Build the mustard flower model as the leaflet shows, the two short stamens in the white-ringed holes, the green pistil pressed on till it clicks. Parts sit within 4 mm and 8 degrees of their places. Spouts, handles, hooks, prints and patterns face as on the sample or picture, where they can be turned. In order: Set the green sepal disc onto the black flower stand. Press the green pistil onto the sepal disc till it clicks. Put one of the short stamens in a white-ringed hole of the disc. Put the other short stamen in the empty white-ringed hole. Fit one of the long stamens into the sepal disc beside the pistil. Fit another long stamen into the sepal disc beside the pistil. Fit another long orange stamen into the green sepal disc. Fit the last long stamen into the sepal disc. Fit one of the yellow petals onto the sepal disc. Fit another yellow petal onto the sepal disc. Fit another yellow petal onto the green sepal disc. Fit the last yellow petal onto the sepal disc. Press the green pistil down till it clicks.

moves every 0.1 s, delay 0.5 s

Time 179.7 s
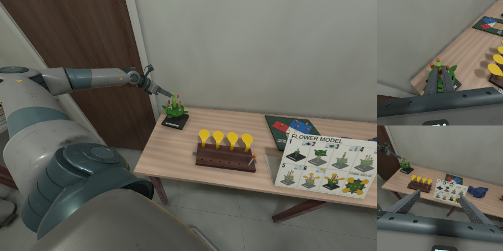C545 R619512231503562578600498497128e630533123 L470610430558566548564500423013e376547335 E539544

hold
L500499498
L500499497
hold
L500499498
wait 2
L499500498
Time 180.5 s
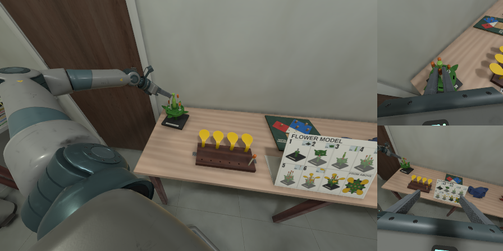C545 R619512231503562578600498497128e630533123 L470611430558566548564500423013e376548335 E539544

L499501497501500500500
L498503496
L499505497
L499508498501499500500
L500511498
L500513498500498500500
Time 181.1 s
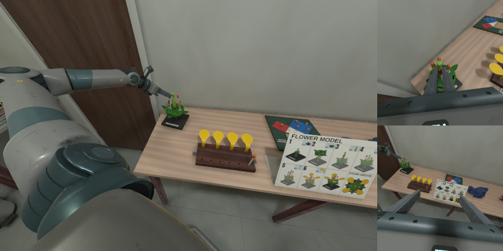C545 R619512231503562578600498497128e630533123 L470611430558566548564500423013e375547335 E539544

L500516498500498500500
L500517499
L501518499
L501516500
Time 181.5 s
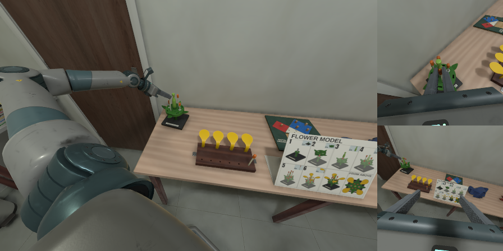C545 R619512231503562578600498497128e630533123 L469613429557566549564501423012e375547335 E539544

hold
L500507499
L500502499
hold
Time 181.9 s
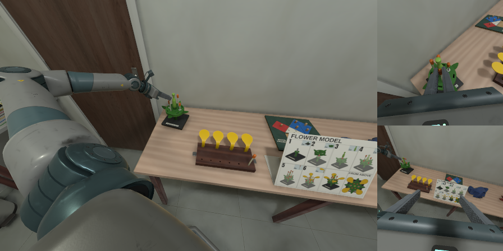C545 R619513231503562578600498497128e630533123 L469615430557564551566502425012e376548336 E539544

hold
hold
hold
L500504499
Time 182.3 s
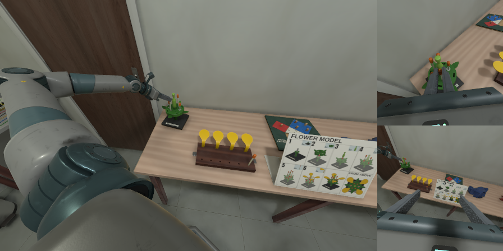C545 R619513231503562578600498497128e630533123 L469617430557565551566502425012e376548336 E539544

L501506500
L501509500500500500500
L501511501
L501511501
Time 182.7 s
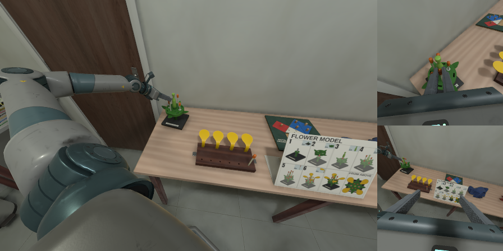C545 R619512231503562578600498497128e630533123 L469617429556565551566501425012e376548336 E539544

L501510501
L500505501
L500501500
hold
L500500500
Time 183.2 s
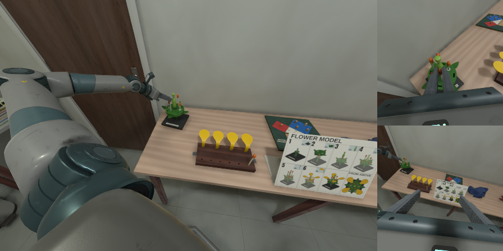C545 R619513231503562578600498497128e630533124 L470618430557564551566502425012e376549337 E539544

hold
hold
hold
L500500499500500500516
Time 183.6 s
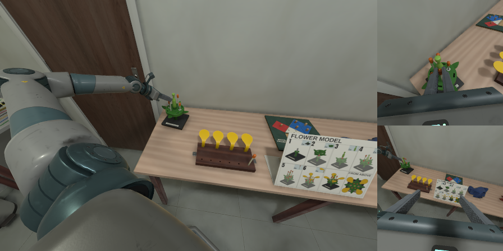C545 R619513231503562578600498497128e630533123 L470618430557565551566502425012e376549337 E539544

L500499499
hold
L499496498
L494492494
L490485489
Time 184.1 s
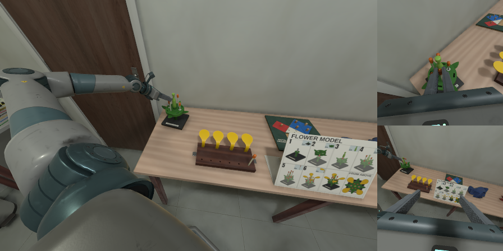C545 R619512231503562578600498497128e630532123 L470617430556565551566501425012e376549336 E539544

L493474483
L501465477501502500500
L520472468501504500500
L538488459500506500500
